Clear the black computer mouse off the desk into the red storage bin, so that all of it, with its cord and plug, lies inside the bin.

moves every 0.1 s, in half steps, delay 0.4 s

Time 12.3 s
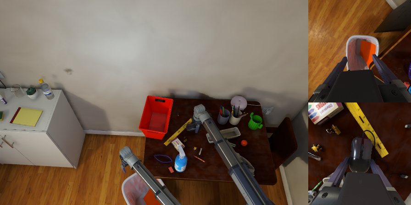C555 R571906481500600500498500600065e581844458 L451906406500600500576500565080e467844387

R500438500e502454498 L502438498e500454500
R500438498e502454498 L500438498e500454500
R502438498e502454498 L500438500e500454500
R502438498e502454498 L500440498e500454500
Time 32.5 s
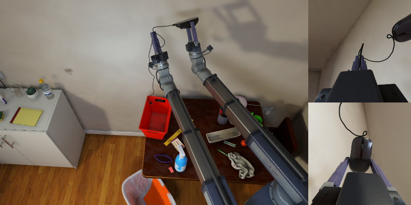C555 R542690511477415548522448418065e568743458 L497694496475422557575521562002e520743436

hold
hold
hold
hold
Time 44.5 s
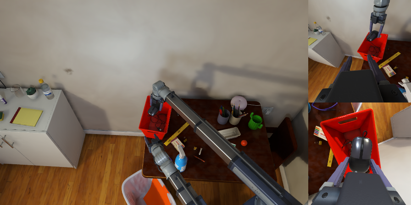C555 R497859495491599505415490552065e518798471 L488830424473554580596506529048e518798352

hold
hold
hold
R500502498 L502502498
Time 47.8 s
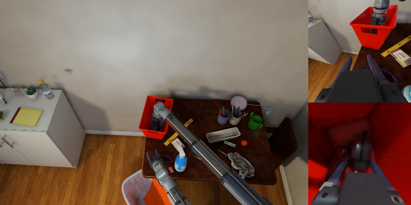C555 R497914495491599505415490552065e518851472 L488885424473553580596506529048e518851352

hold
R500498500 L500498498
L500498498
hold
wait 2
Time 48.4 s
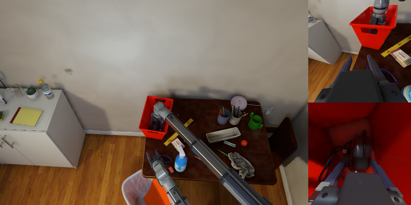C555 R497914495491599505415490552080e518852472 L488885424473553580596506529048e518852352

R502492498 L500492498
R502482498e500486498 L500482498e500486500
R500472500e500474498 L502472498e500474500
R500462500e500464500 L502462500e500464500
R500452498e500460498 L502454500e500460500
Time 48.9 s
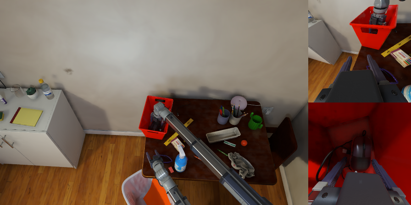C555 R497914495491599505415490552080e518851472 L488884424473553580596506529048e518851352

R502444498e502454496 L500444500e500454498
R502438498e504454496 L500440498e502454496
R502438500e502454498 L500442498e502454496
R500438500e502456498 L502444498e502456498
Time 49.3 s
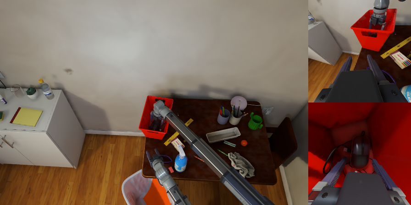C555 R497907495491599505415490552080e518844472 L488878424473553581596506529048e518844352

R500440500e500454498 L502446498e500454498
R500440498e500454498 L502448498e500454500
R502436498e502454498 L500444500e500454500
R502438498e502456498 L500444500e500456500
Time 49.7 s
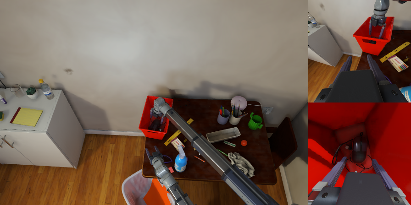C555 R497897495490599505415489552080e519834471 L488867424472551581596506529048e518834351

R502438500e500454498 L502446500e500454500
R500438500e500454498 L502448498e500454500
R500440500e500454498 L500448498e500454500
R500438498e500454498 L500446498e500454498
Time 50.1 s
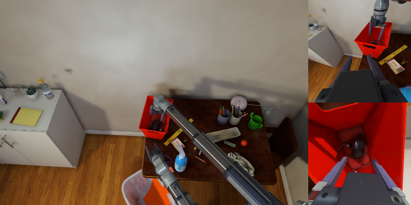C555 R497887495490599505415489552080e519824471 L488856424472551582596506529048e518824351

R502438498e500454498 L500446498e500454500
R502438498e502454498 L502446498e500454500
R500440500e500454498 L502448498e500454500
R500440500e500454498 L502446500e500454500
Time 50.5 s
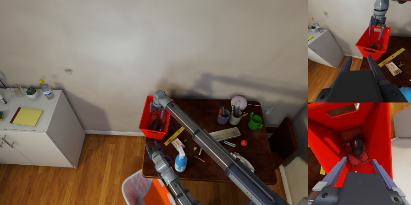C555 R497876495490599505415489552080e519814471 L488845424472551581596506529048e518814351

R500440498e500454498 L500446500e500454500
R502438498e502454498 L500446500e500454500
R502444498e500454498 L500452498e498454500
R502452498e498454500 L502460498e498454504
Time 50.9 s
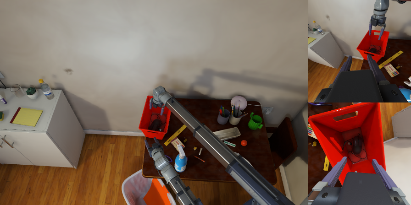C555 R497867495490599505415489552080e518804471 L488837423472551581596506529048e519804351

R500464498e498466500 L502470498e498466502
R500480500e498484500 L502482498e500484500
L500494498
hold
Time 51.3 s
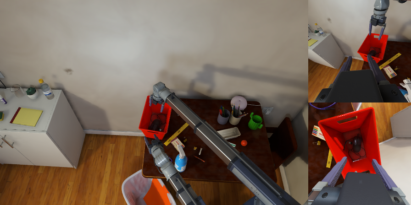C555 R497856495491599505415490552080e518794471 L488827424473553580596506529048e518794352

hold
hold
hold
hold
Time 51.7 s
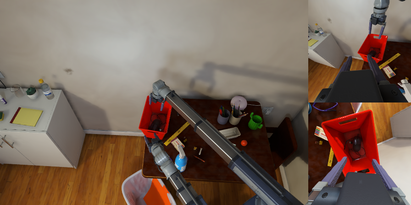C555 R497855495491599505415490552080e518792472 L488826424473553580596506529048e518792352

hold
hold
hold
hold
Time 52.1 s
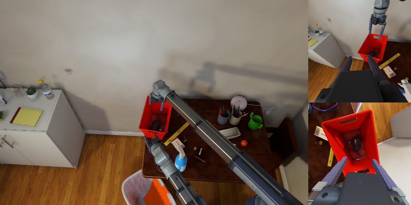C555 R497855495491599505415490552080e518792472 L488826423473553580596506529048e518792352

hold
hold
hold
hold
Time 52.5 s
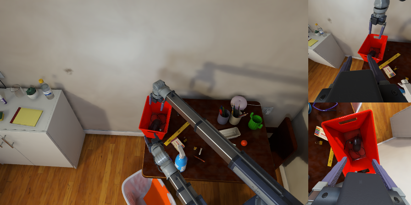C555 R497855495491599505415490552080e518792472 L488826423473553580596506529048e518792352

done
